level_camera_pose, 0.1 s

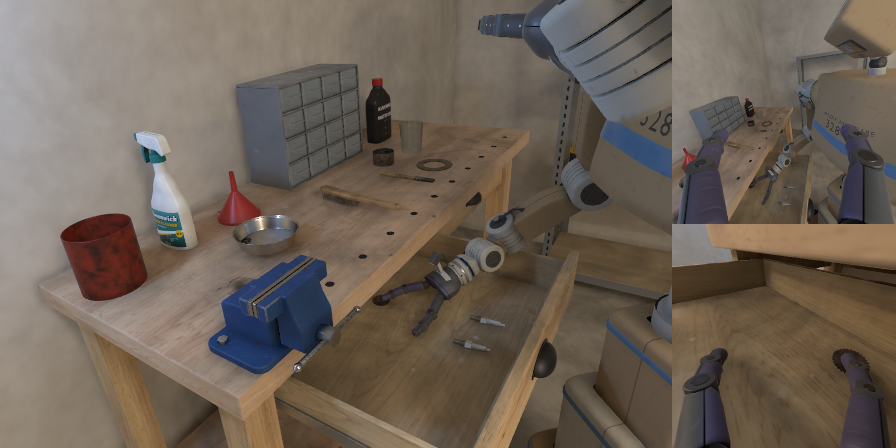R 94 640 849, -86 37 -35, -36 5 93, 126, tips 0 -75 146, 0 76 146. L 214 41 466, 30 7 95, 95 9 -30, 126, tips 0 75 146, 0 -74 147. Camera 656, -4 43 90, 100 8 0
R523660462414537465464505593126t500500500i500500500 L553510366530507595595509470126t500500500i500500500

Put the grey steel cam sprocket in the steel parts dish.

R527660458414537464464506593126i500498501
